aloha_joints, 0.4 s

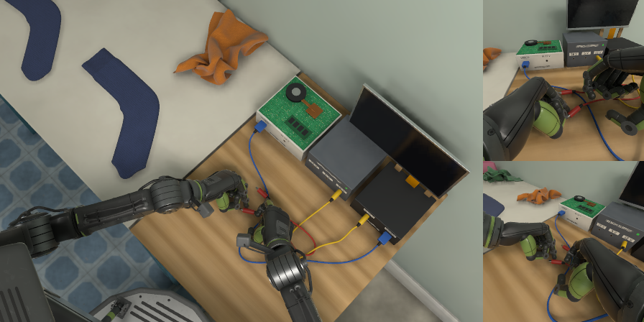R joints 30 55 -60 110 40 -35 62, 443 -142 44, -4 50 -86, 100 9 0, 14, tips 17 26 106, 17 68 107, 6 43 74, -10 40 66, -22 39 59. L joints 22 8 -47 85 16 -41 52, 485 -99 11, 1 -59 -80, -99 11 -10, 0, tips 21 -44 80, 18 -45 123, 6 -44 74, -10 -40 66, -22 -39 59. Torso joints 473. Base. Camera 144 -269 1294, 32 17 -93, 48 -88 0
[0.381, 0.133, -0.825, 1.492, 0.278, -0.714, 0.916, 0.00, 0.021, -0.044, 0.080, 0.018, -0.045, 0.123, 0.006, -0.044, 0.074, -0.010, -0.040, 0.066, -0.022, -0.039, 0.059, 0.524, 0.956, -1.040, 1.922, 0.695, -0.616, 1.083, 0.15, 0.017, 0.026, 0.106, 0.017, 0.068, 0.107, 0.006, 0.043, 0.074, -0.010, 0.040, 0.066, -0.022, 0.039, 0.059, 0.473, 0.000, 0.000, 0.000]

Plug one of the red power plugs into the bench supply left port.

[0.381, 0.133, -0.825, 1.490, 0.278, -0.714, 0.915, 0.00, 0.021, -0.045, 0.080, 0.017, -0.045, 0.123, 0.006, -0.044, 0.074, -0.010, -0.040, 0.066, -0.022, -0.039, 0.060, 0.638, 0.882, -1.148, 1.747, 0.899, -0.532, 0.849, 0.15, 0.017, 0.026, 0.106, 0.017, 0.068, 0.107, 0.006, 0.044, 0.075, -0.010, 0.040, 0.066, -0.022, 0.039, 0.059, 0.473, 0.000, 0.000, 0.000]
